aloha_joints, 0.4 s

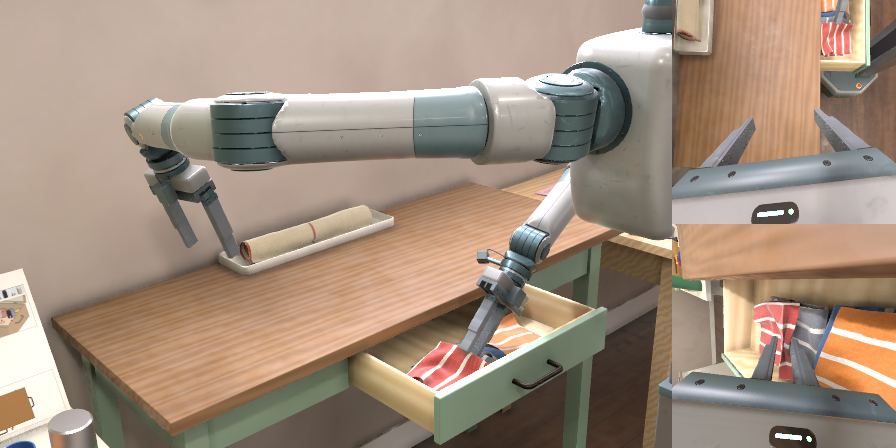R joints 57 30 -114 109 32 -22 106, 382 54 795, 1 71 -71, -1 -71 -71, 24. L joints 97 64 -105 73 116 -80 -75, 626 503 1090, -1 -34 -94, -99 -15 7, 110. Torso joints 846. Base. Camera -589 1182 1622, 73 -59 -34, -64 -77 -4
[1.690, 1.109, -1.836, 1.279, 2.018, -1.397, -1.307, 0.86, 0.987, 0.524, -1.998, 1.904, 0.561, -0.376, 1.855, 0.19, 0.846, 0.000, 0.000, 0.000]

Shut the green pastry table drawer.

[1.690, 1.109, -1.836, 1.280, 2.017, -1.396, -1.307, 0.86, 1.013, 0.574, -2.007, 1.956, 0.570, -0.374, 1.844, 0.19, 0.846, 0.000, 0.000, 0.000]
